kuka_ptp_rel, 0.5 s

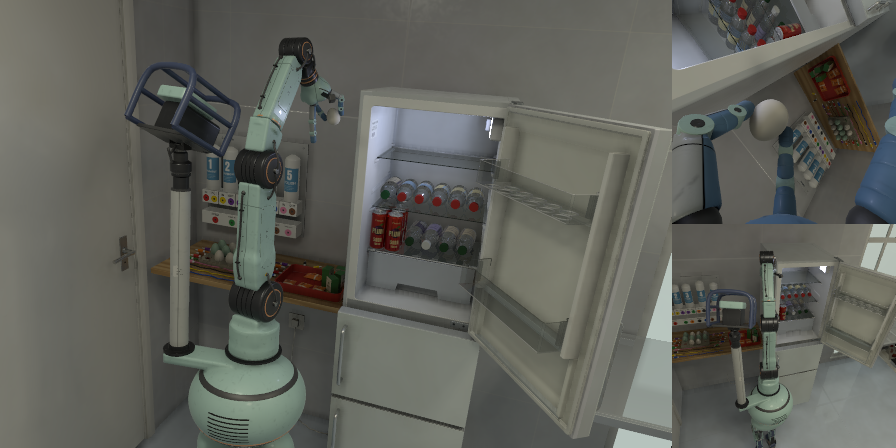R joints 18 -8 40 -4 103 -126, 321 -109 756, 60 -28 -75, -13 89 -44, 96, tips 0 -45 147, 97 56 127, -8 7 148. Torso joints 317. Base. Camera -1246 -410 925, 94 15 -31, 18 -98 7

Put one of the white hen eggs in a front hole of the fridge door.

PTP_REL {A1 -0.72, A2 0.17, A3 -0.13, A4 -0.56, A5 0.03, A6 0.34}
GRIP(80.8)
SET_base({forward -78.3, left -43.8, turn_left -16.94})
